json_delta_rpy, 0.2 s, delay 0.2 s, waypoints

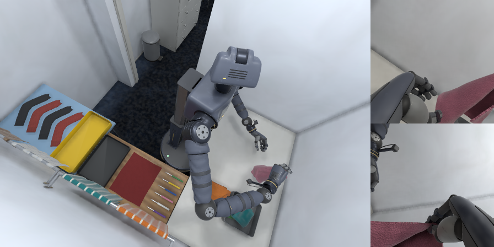R 578 -37 1203, 62 64 -46, -42 76 50, 0, tips 12 44 124, 22 48 125, 2 52 127, -12 47 122, -27 49 109. L 501 109 991, 47 -86 -17, -88 -48 0, 30, tips 15 -24 124, 21 -69 125, 4 -69 125, -13 -70 121, -28 -72 109. Base. Camera 96 -499 2085, -12 37 -92, 82 56 12

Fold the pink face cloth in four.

{"right": {"position": {"x": -0.6, "y": 0.9, "z": -0.6}, "rotation": {"roll": -0.1, "pitch": 0.0, "yaw": 0.1}, "thumb": {"thumb_x": 10.5, "thumb_y": 44.0, "thumb_z": -29.6}, "index": {"index_x": -3.7, "index_y": -25.3, "index_z": -13.8}, "middle": {"middle_x": 3.6, "middle_y": -18.4, "middle_z": -10.4}, "ring": {"ring_x": 0.0, "ring_y": -0.1, "ring_z": 0.0}, "little": {"little_x": -0.1, "little_y": -0.1, "little_z": 0.0}}, "left": {"position": {"x": 3.0, "y": -22.2, "z": 5.0}, "rotation": {"roll": 0.1, "pitch": 0.0, "yaw": 0.4}, "grip": 0.18, "thumb": {"thumb_x": 1.3, "thumb_y": -10.4, "thumb_z": -2.4}, "index": {"index_x": 0.0, "index_y": 5.0, "index_z": -1.0}, "middle": {"middle_x": 0.0, "middle_y": 2.0, "middle_z": -1.0}, "ring": {"ring_x": 0.0, "ring_y": 3.0, "ring_z": 0.0}, "little": {"little_x": 0.0, "little_y": 3.0, "little_z": 0.0}}, "base": {"forward": 0.8, "left": 0.0, "turn_left": 0.0}}
